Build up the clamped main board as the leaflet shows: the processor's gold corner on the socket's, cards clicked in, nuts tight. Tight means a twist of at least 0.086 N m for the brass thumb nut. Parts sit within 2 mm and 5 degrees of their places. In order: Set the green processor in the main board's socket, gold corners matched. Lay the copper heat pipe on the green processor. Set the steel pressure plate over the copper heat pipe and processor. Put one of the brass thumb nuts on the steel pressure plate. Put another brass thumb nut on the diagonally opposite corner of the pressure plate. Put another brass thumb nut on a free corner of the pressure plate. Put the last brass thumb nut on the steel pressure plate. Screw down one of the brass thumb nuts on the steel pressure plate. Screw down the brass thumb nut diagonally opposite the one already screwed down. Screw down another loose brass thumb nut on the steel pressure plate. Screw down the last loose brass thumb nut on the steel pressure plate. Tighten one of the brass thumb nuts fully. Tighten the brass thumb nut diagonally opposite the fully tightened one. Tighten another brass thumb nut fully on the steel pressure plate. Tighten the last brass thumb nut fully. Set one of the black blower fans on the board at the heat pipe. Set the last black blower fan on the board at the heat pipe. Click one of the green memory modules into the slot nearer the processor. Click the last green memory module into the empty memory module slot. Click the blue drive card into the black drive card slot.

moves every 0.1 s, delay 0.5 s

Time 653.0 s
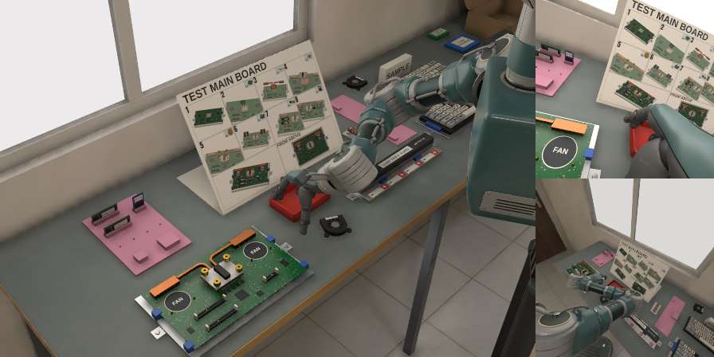C538 R508725508471596495453491588096t515488623i524605625m506605625r490540566l479539560e569690563

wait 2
R496498495502495500500t500511501i500494500m500494500
R490497491504489499500t500516501i500489500m500488500
R480495484507481498500t500516501i500488500m500487500
R473495478509473498500t500514500i500488500m500488500
R468495474510468498500t500514500i500487500m500488500e479478501
R467497473510466499500t500513500i500487500m500488500e480476502
R466498473509465499500t500512500i500488500m500488500e482477501
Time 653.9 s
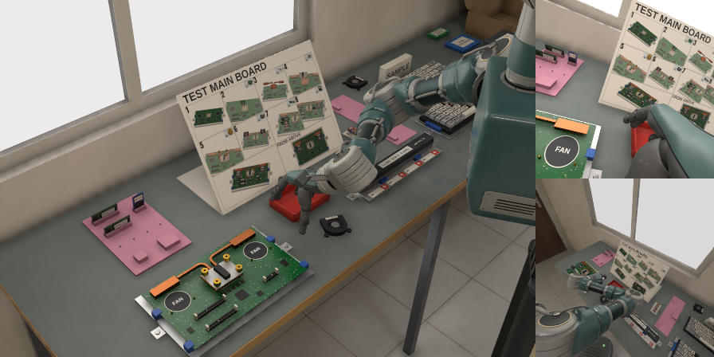C538 R507724507472596495449489585092t515494624i524600625m506603625r490540566l479539560e568690563

R466499473508465498500t500510500i500488500m500488500e484478500
R466500473507465496500t500508500i500488500m500488500e482477497
R466502473507465493500t500508500i500489500m500488500e479476493
R466505474506466490500t500507500i500495500m500490500e476474488
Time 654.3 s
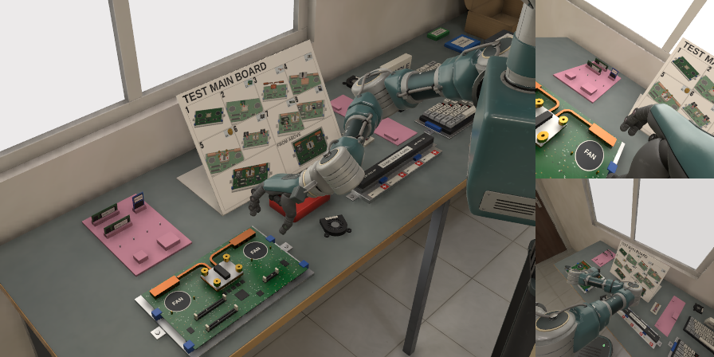C538 R495723498476597498420482557057t515513624i524584625m506586625r490540566l479539560e561684562

R467506474505466489500t500503500i500496500m500495500
R469508476504468488500t500499500i500499500m500499500
R472509478503470488500t501503499i500496499m500498499r500500499l500500499
R478507483502477491500t500501500i500499500m500499500r500501500
